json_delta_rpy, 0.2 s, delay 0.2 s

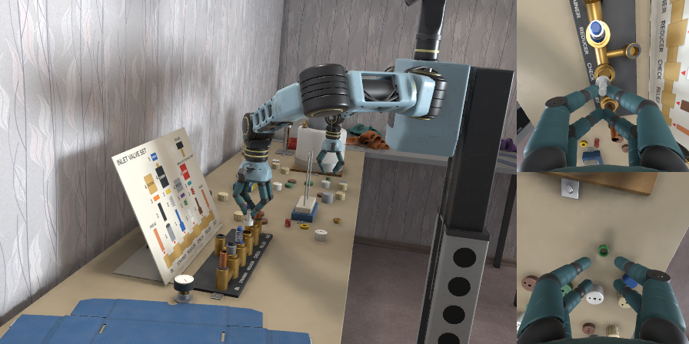R 305 -612 855, 0 0 -100, -99 -17 0, 31, tips 19 -24 131, 19 23 131, -19 23 131, -19 -23 131. L 447 200 923, 0 0 -100, 98 -19 0, 5, tips 18 10 129, 19 -11 130, -19 -5 128, -19 5 128. Base. Camera 193 1410 1348, 19 -95 -25, -97 -22 7

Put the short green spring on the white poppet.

{"right": {"grip": 0.28}, "left": {"position": {"x": -0.2, "y": -0.1, "z": -0.3}, "grip": 0.00}}
